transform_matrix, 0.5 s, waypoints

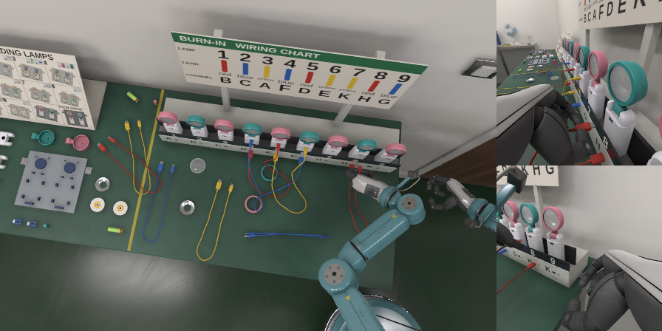R 582 103 129, -10 61 -79, 98 17 0, 12, tips 18 28 107, 18 66 108, 6 44 74. L 629 326 133, 63 8 -77, 7 -100 -5, 1, tips 17 -35 106, 18 -56 109, 6 -45 63. Base. Camera 287 637 1357, 24 3 -97, 15 -99 1
right matrix: -0.138 0.985 -0.104 0.582 0.774 0.173 0.609 0.103 0.618 0.004 -0.786 0.129; gripper: 0.012; thumb: 0.018 0.028 0.107; index: 0.018 0.066 0.108; middle: 0.006 0.044 0.074
left matrix: 0.773 0.066 0.631 0.629 0.017 -0.996 0.084 0.326 0.635 -0.054 -0.771 0.133; gripper: 0.001; thumb: 0.017 -0.035 0.106; index: 0.018 -0.056 0.109; middle: 0.006 -0.045 0.063
base: 0.000 0.000 0.000

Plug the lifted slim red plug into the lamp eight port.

right matrix: -0.138 0.985 -0.104 0.582 0.774 0.173 0.610 0.103 0.618 0.003 -0.786 0.129; thumb: 0.017 0.028 0.106
left matrix: 0.785 0.101 0.611 0.650 0.063 -0.995 0.083 0.325 0.616 -0.026 -0.787 0.133; gripper: 0.000; thumb: 0.020 -0.054 0.094; index: 0.023 -0.036 0.094
